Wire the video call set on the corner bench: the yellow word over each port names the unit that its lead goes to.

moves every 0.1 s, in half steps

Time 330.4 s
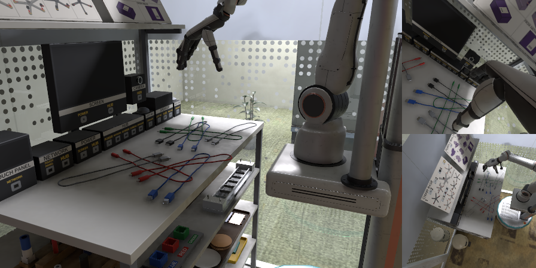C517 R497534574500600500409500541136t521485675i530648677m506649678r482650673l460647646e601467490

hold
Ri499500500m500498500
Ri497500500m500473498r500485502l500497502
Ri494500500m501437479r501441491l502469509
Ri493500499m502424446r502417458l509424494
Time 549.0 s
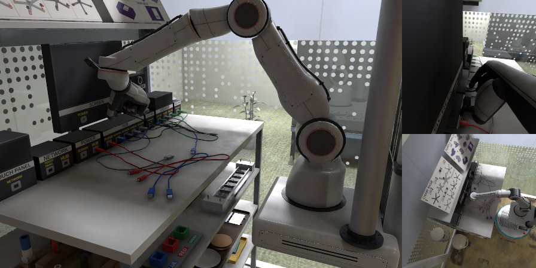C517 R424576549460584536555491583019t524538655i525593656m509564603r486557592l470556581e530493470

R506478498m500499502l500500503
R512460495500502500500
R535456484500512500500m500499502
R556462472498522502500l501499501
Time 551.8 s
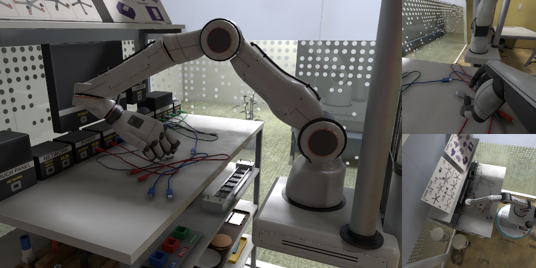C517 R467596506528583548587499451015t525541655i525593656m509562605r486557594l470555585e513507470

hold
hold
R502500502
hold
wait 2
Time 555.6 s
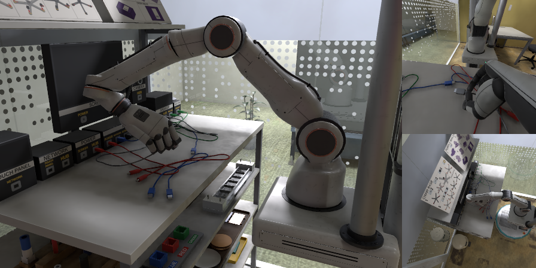C517 R471595512529586541582500442000t525555654i527576655m509563589r486560580l469560572e515505475

R501466518502490500500
R500452530502482500500
R501444538504476500500t501505498i501495498
R503446548504472500500t501507497i501494497
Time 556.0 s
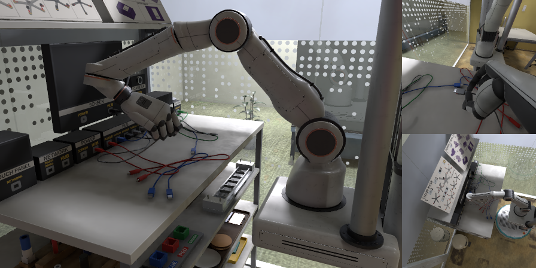C517 R470584519522586546589501455000t525555654i527575656m509564589r486561579l469560572e519502474

R508454558506468500500t501508496i501492496
R511468565506466500500t501510495i502491495
R513476567506464502500t501511495i502490495
R515484567506462502500t501513494i502488494
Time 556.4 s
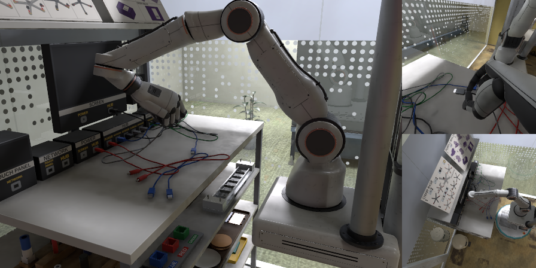C517 R472578533508584553598503480000t525555654i527575656m509564589r486561579l469560572e526496473

R517486565506464502500
R516486563506464502500
R514486563506462504500t502514493i503487493
R514486561506462504500
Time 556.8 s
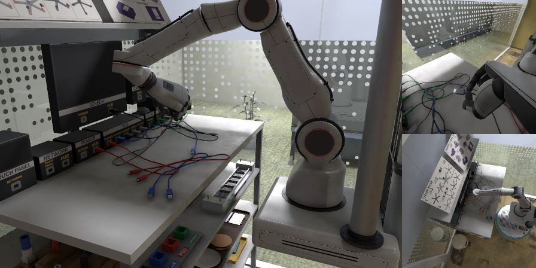C517 R474575548491582556600505508000t525556655i529575657m509564589r486561579l469560572e536490472

R516488561506464504500
R516488561504464504500
R516488561504464506500t502511495
R514486561504464506500
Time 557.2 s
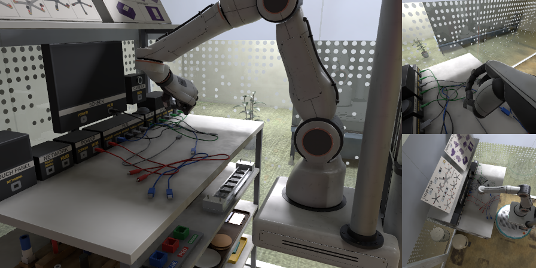C517 R475573559476580555595506532000t524559653i531573656m509564589r486561579l469560572e548485471

R516486561502464506500
R514488561502464506500
R512488563502464506500
R505488566502462506500t502509495i498491494m500501499r499501499l500500499
